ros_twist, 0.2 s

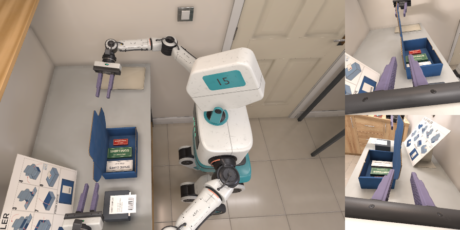R 587 -199 1050, 15 92 -37, 99 -14 4, 42. L 580 249 1043, 3 -94 -35, -100 -4 1, 30. Base. Camera 278 501 2005, -3 -52 -86, -100 3 1

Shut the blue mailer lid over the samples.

right_twist: {linear: {x: 0.016, y: 0.000, z: 0.008}, angular: {x: 0.13, y: 0.14, z: -0.12}}
right_gripper: {position: 0.042}
left_twist: {linear: {x: 0.000, y: 0.000, z: 0.000}, angular: {x: 0.00, y: 0.00, z: 0.00}}
left_gripper: {position: 0.030}
cmd_vel: {linear: {x: 0.000, y: 0.000}, angular: {z: 0.00}}
